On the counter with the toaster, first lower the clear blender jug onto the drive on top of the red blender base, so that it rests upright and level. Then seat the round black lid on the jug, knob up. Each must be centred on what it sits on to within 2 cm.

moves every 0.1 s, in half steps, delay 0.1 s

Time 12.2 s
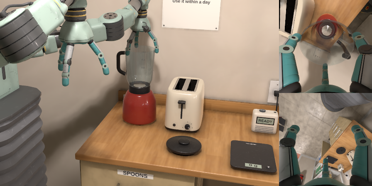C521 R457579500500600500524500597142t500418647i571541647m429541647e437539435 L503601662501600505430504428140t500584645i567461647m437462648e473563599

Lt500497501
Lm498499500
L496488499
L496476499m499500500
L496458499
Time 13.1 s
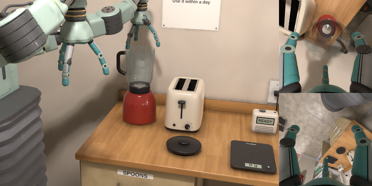C521 R457579499500600500524500597142t500418647i571541647m429541647e437539435 L503592662501600505430504428142t500582646i571459647m429459647e471557601

L496476499
hold
hold
hold
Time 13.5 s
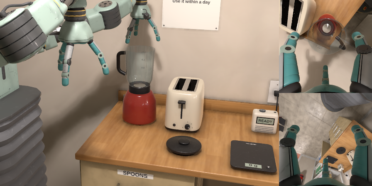C521 R457579499500600500524500597142t500418647i571541647m429541647e437539435 L503587662501600505430504428142t500582646i571459647m429459647e469553602

L506492485t500496500i497502500m503502500
L516486470t500487500i490506500m510506500
L532478450500500498500
L544476432500500496500t500494501i498502501m502501501
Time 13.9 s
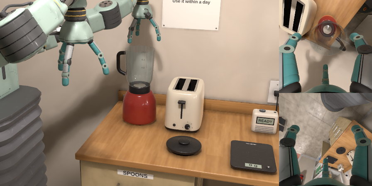C521 R457579500500600500524500597142t500418647i571541647m429541647e437539435 L505586660501600505430504428132t500574647i564463647m436463648e469552601

L556478414t500488503i483510503m516509503
L558482404500500496500t500501500i498501499m502501499
L560492398497500494500t500501499i500500498m499500498e515502446
L555504394497500494500t500504498i504497498m495497498
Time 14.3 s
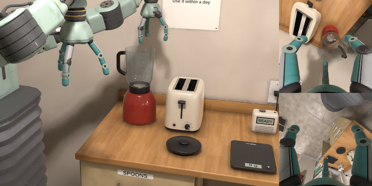C521 R457579499500600500524500597142t500418647i571541647m429541647e437539435 L516583644503600505430506428113t500567648i555468649m445468649e471551593

L549520395497500494500t500486501i483510501m516509501
L541536396497500494500t500499500i500500499m500500499
L534552401495502495500t500502499i504498499
L526566406495502493500
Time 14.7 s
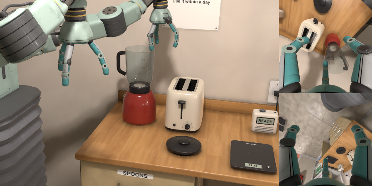C521 R457579499500600500524500597142t500418647i571541647m429541647e437539435 L526588625507600503431507428105t500563648i551470648m448470648e475555580

L520578415495500493500
L514588422497500494500
L512594432497500494500
L508600438497500494500
